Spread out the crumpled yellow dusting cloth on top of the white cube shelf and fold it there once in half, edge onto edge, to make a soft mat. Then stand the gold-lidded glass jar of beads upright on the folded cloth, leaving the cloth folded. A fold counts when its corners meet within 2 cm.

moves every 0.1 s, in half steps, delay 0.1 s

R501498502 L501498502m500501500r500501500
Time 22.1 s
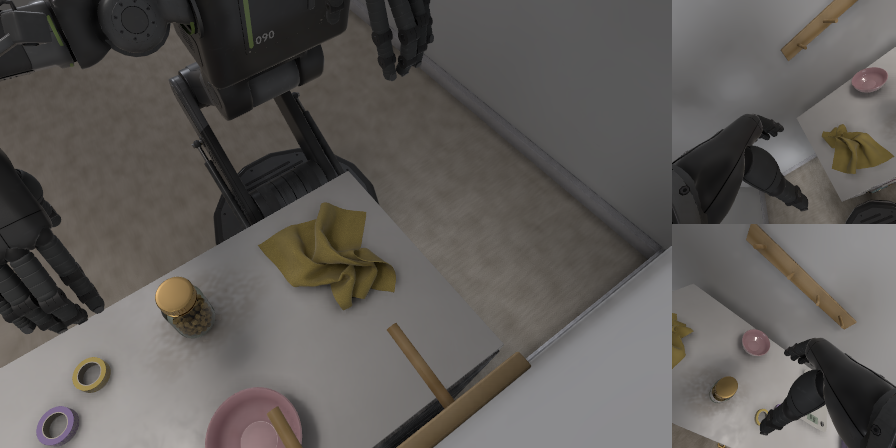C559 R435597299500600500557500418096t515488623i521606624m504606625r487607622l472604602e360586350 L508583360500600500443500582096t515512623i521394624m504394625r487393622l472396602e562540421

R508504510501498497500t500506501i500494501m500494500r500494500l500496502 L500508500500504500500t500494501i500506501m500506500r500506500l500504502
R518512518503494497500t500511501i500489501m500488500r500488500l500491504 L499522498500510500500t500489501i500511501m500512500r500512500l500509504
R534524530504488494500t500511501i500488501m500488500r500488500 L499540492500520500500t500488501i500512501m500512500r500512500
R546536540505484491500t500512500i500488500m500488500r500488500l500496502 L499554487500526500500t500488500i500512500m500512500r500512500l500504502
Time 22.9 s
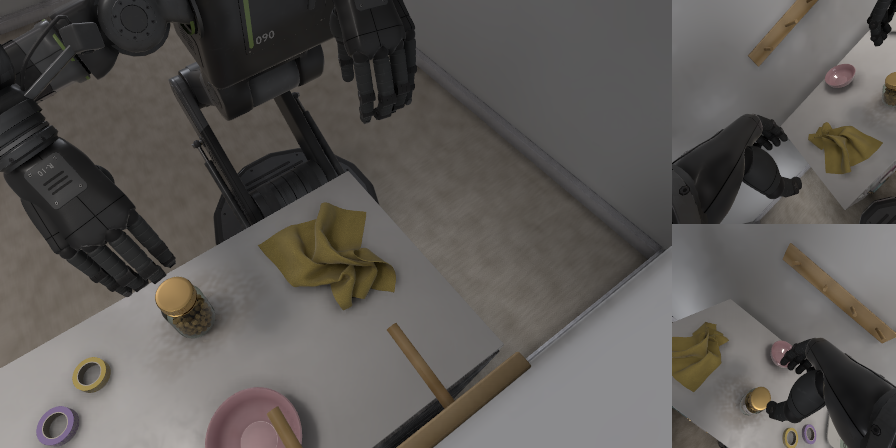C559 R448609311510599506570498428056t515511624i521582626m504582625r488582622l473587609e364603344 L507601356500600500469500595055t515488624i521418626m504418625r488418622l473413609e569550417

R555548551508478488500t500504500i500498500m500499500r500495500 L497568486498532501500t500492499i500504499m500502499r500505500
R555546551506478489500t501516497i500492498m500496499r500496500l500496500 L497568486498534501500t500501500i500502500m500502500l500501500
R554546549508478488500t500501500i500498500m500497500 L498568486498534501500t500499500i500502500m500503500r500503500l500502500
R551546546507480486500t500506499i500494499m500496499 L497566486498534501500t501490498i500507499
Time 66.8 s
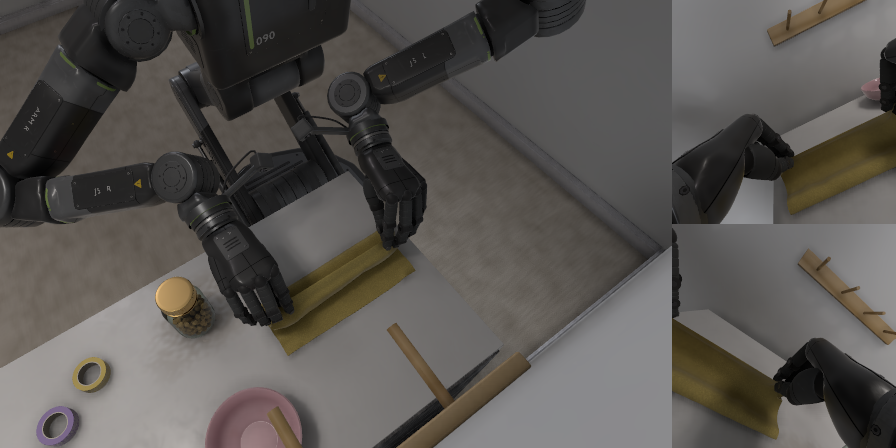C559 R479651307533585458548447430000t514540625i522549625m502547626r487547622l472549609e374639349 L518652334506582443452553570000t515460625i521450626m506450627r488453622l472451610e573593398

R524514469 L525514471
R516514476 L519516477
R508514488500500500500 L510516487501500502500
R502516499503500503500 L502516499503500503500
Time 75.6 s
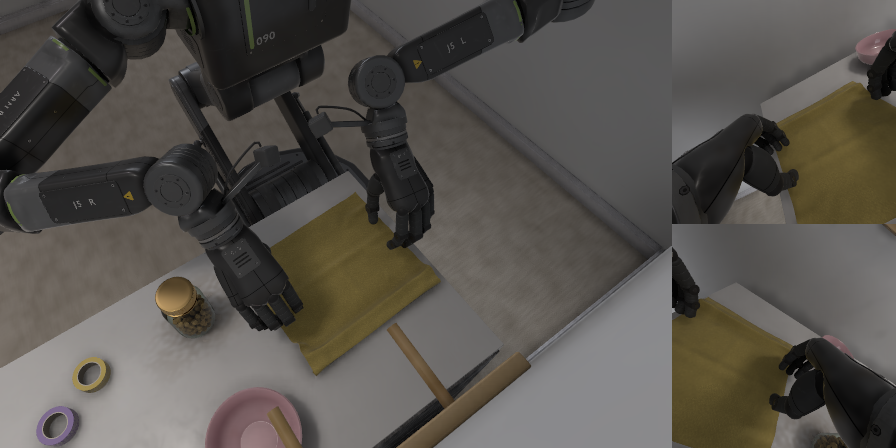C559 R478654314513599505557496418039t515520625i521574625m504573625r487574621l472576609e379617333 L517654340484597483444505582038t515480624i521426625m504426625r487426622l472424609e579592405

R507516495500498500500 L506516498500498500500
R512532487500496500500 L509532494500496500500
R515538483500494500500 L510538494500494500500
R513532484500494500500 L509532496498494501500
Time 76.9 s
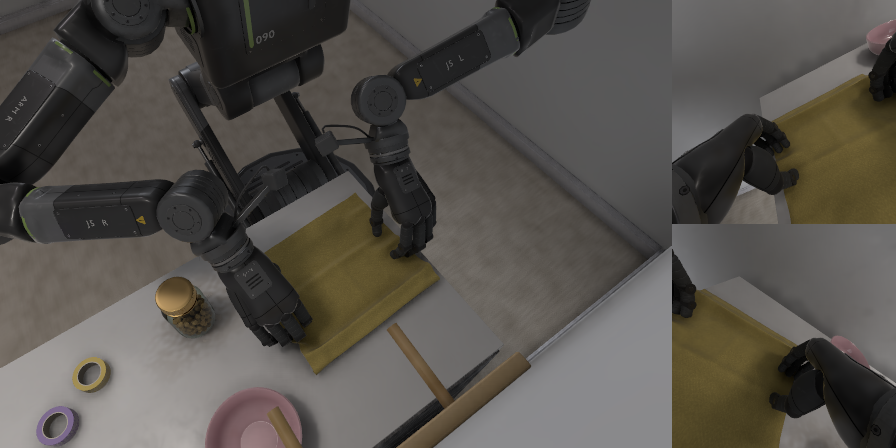C559 R481661310513599506560497420033t516522625i521569625m504570625r487569621l472570609e381620332 L519661339484597482440505580033t516479625i521430625m504431625r487430621l472430609e579597405

Ri500496500m500496500r500495500l501495500 Lt499494500i500504500m500505500r500505500l500505500
Rt499505500i500495500m500496500r500495500l500495500 Li500504500m500505500r500504500l500505500
Ri500495500m500496500r500495500l500495500 Lt499493499i500504500m500505500r500504500l500505500
Rt499504500i500495500m500496500r500495500l500495500 Lt499493499i500504500m500505500r500504500l501505500
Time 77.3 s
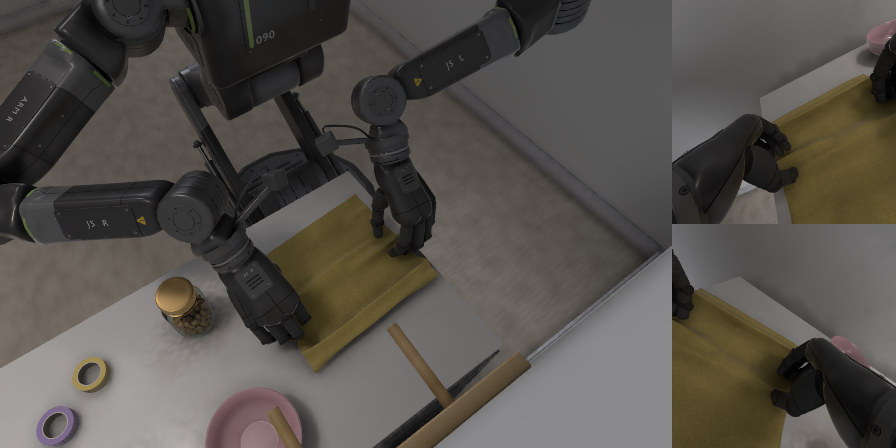C559 R481661310513599506560497420023t516526624i521564625m504565625r487562622l472564609e381621332 L519661339484597482440505580024t516476625i521435625m504437625r487436621l472436609e579597405

Rt499505500i500495500m500496501r500495500l500495500 Lt499494500i500504500m500505500r500504500l501505500
Rt499506500i500495500m500496501r500495500l500495500 Lt500496500i500504500r500504500l500505500
Rt499505500i500495500m500496500r500495500l500495500 Lt500496500i500505500m500504500r500504500l500505500
Rt500506500i500495500m500495500r500495500l500495500 Lt500495500i500505500m500504500r500504500l500505500
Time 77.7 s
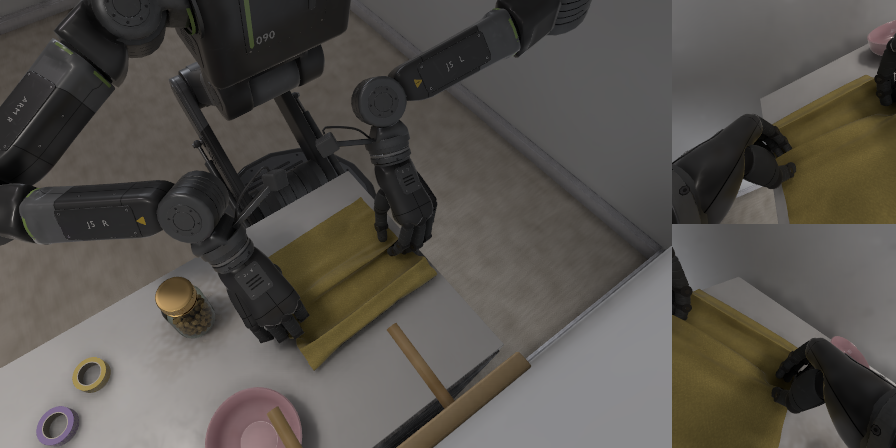C559 R481661310513599505560496420013t515531625i521557625m504559625r487556622l472557609e381620332 L520661338485597482440506580012t515468624i521441625m504442625r487440621l472443609e579597405

Rt500506500i500495500m500496500r500495500l500495500 Lt500495500i500505500m500504500r500504500l500505500
Rt500506500i500494500m500496501r500495500l500495500 Lt500495500i500505500m500504501r500504500l500505500
Rt499506499i500494499m500496500r500495500l500496500 Lt500495500i500505500m499504501r500504500l500504500
Rt499507499i500494498m500496500 Lt500495500i500505500m499504501r500504500
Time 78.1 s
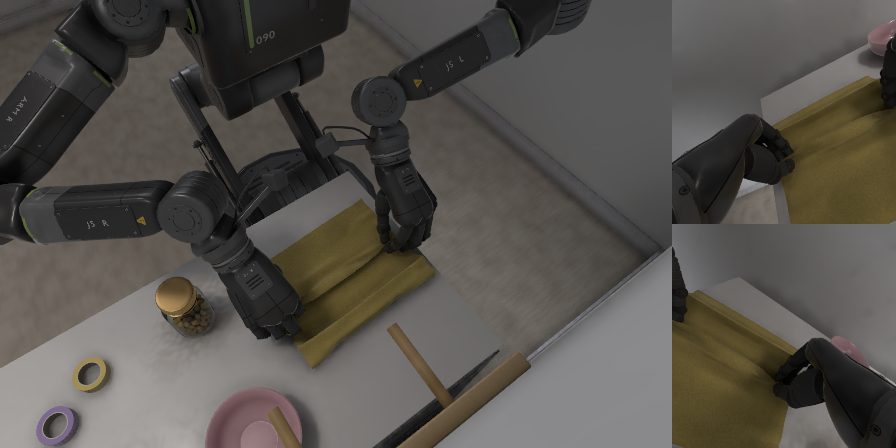C559 R481661310513599505560496420001t516537625i521551626m504553625r487549622l472551609e381620332 L520661338485597482440506580001t515463625i521447626m504447625r487444621l472449609e579597405

Ri500496499m500496501 Lt500494500i500506499m500504500r500504500
Rt500501500m500496501 Lt500492499m500505500r500504500
Rt500503499i500499500m499500500 Lt500494499i499504499m500501500r500506500
Rt501518494i499492497m500497498 Lt501481493i498510496m500504498
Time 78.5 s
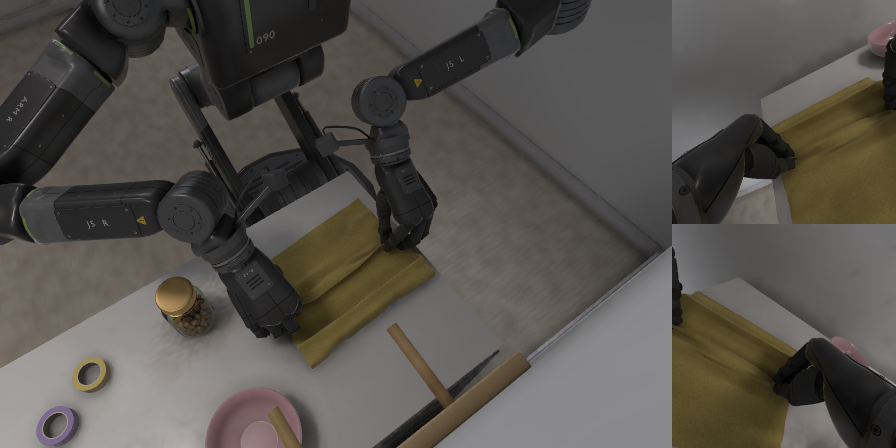C559 R481661309513599505560496420000t515537625i521549625m504549625r487547622l472549609e381620332 L520661338485597481440506580000t515462626i522449626m504450625r487449621l472451609e579597405

Rt503531486i498485493m501494496 Lt503468485i497518492m501508496
Rt505538480i497480490m501491495 Lt505460478i497523489m501511495
Lm501510495
R499500503 L498504505
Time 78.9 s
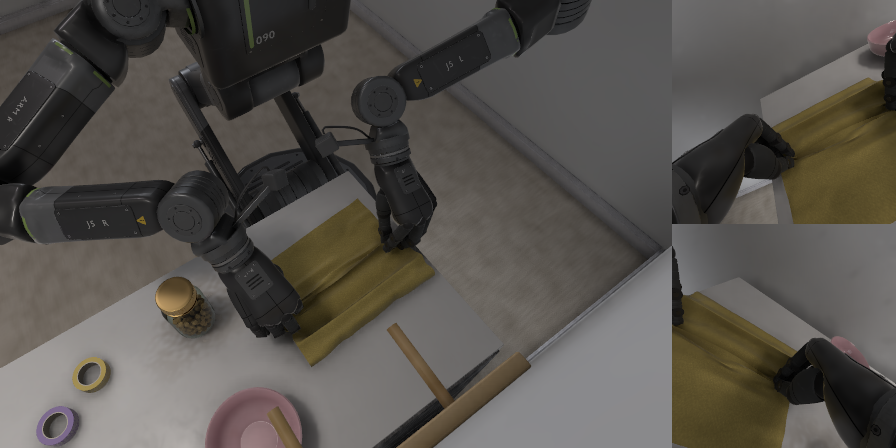C559 R481661310514599505560496420000t515543624i522547625m504550625r487547622l472549609e381621332 L519661338485597482440506580000t515460625i522449626m503452624r488453621l472451609e579597405

R495482504t505534481 L497484508e497484499
R494458507m502490495 L496462510e498468501
R494436511m502489495 L496438510t504464481i497521490m502507496
R494428513 L494428513t503471487i497517492m502505497
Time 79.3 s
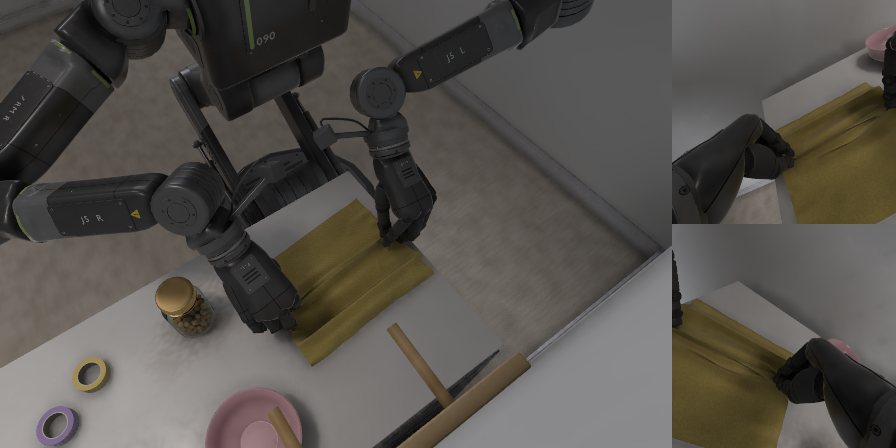C559 R481656310513599506560497420000t515545623i522549625m504551625r487547622l472549609e381619332 L519656339485597482440505580000t515460625i522449626m503452624r487453621l472451609e579594405

R493426514i496480490 L494426513t502479492i498513495m501503499
R492426516503500501500 L491428515503500501500
R486430523512502508500t506532482 L488430518514502507500e500456511
R480432530521504515500 L484432524524504516500e504458516
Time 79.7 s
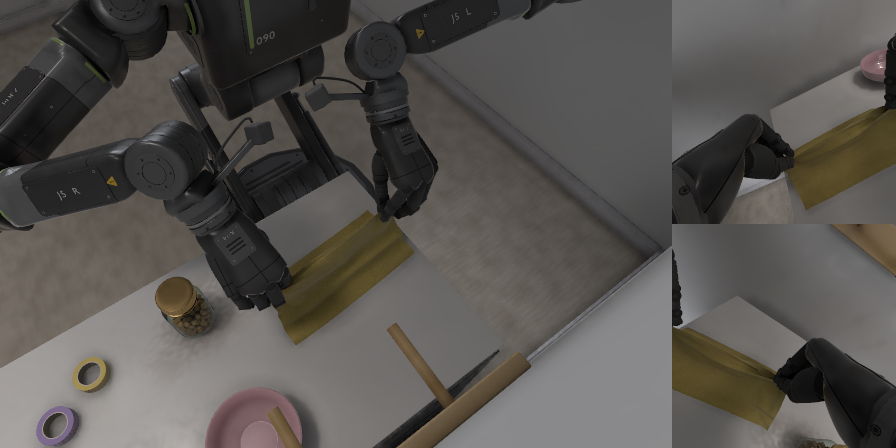C559 R479641313513599507559498420000t514546623i522548625m502551626r487547622l472549609e381614330 L517641342484597484440503580000t515461625i522449626m503452625r487453621l472451609e579586406

R475444538525506520500e526474479 L479442532528506521500t502477491i498514495m501504498e506470515
R469458547528504521500 L473458541528506521500
R465472553527502519500 L469474547527504519500t502479492i499513495
R464488555526500517500 L465488553526502517500
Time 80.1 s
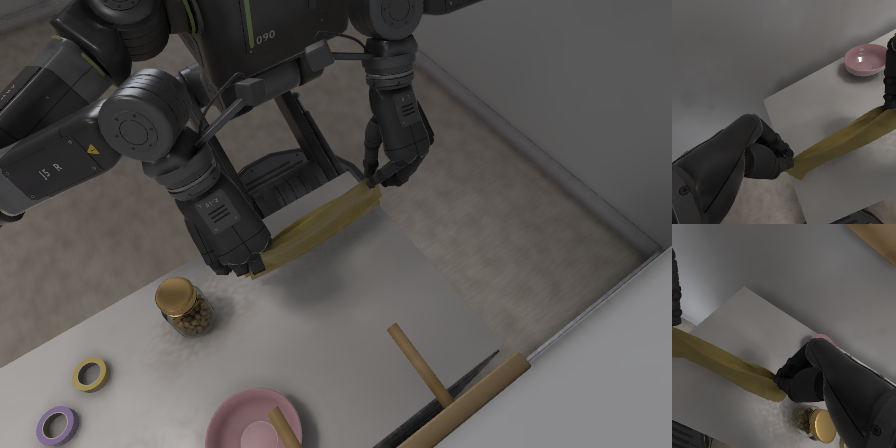C559 R472630322500597525556521420000t514547623i522548625m502551626r487547622l472549609e385609327 L511630349470595504444479580000t514460625i520448626m504451625r487453621l472451609e580579409

R469496547521500515500m503487493 L469496547520500513500t502477491i499514494
R477498535516500513500 L477498535515500511500t502473489i497516494m501505497
R487498522509500507500 L489498522t502475490i497515494
Lt501479492i497513495m500504498
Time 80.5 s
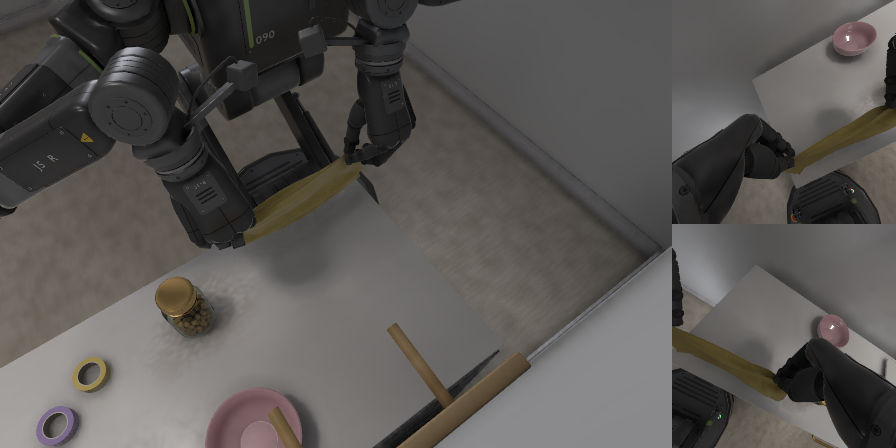C559 R466629331491592538553537423000t513548623i522548625m501551626r487547622l472549609e385607326 L505630358461591517447463577000t516460625i524449626m504451625r487453621l472451609e580580409

Li497513495m500505498
hold
hold
hold
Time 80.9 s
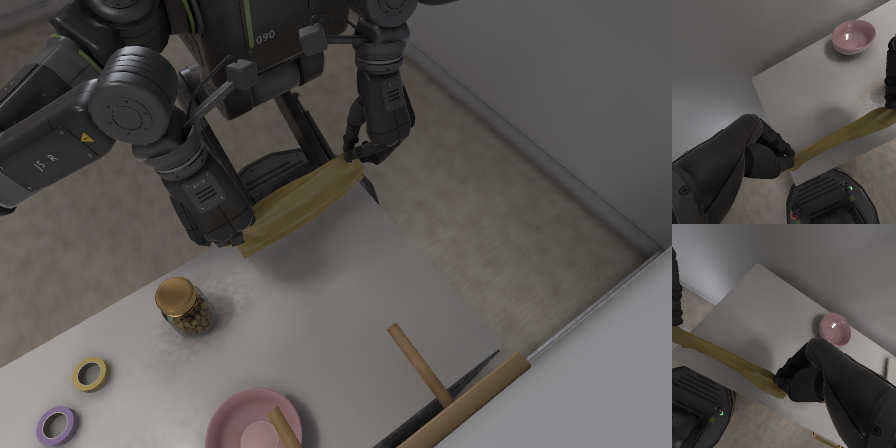C559 R466629332491592538553537424000t513548623i522548625m501551626r487547622l472549609e385607327 L505629359461590517447463577000t515460625i523449626m504451625r487453621l472451609e580580409

hold
R502500504
hold
hold
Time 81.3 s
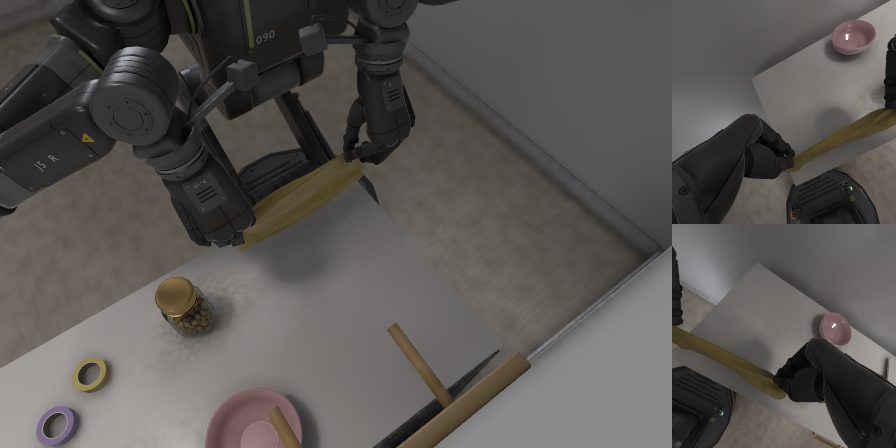C559 R466630332491592539553537424000t513548623i522548625m501551626r487547622l472549609e385607327 L505629359461590517447463577000t515460625i523449626m504451625r487453621l472451609e580580409

hold
hold
hold
hold
